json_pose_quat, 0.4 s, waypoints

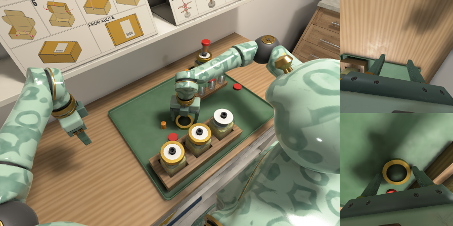R 478 -40 32, 0 1 -100, -71 -70 0, 85. L 552 319 180, 0 1 -100, 100 -1 0, 60. Base. Camera 135 260 662, 51 -34 -79, -59 -80 -4
{"right": {"position": [0.478, -0.040, 0.032], "rotation": [0.003, -0.923, 0.386, 0.001], "gripper": 0.085}, "left": {"position": [0.552, 0.319, 0.180], "rotation": [0.003, -0.709, -0.705, -0.004], "gripper": 0.060}, "base": [0.000, 0.000, 0.000]}

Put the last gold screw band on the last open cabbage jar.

{"right": {"position": [0.478, -0.040, 0.020], "rotation": [0.005, -0.923, 0.386, -0.001]}, "left": {"position": [0.551, 0.319, 0.179], "rotation": [0.004, -0.709, -0.705, -0.006]}, "base": [0.000, 0.000, 0.001]}
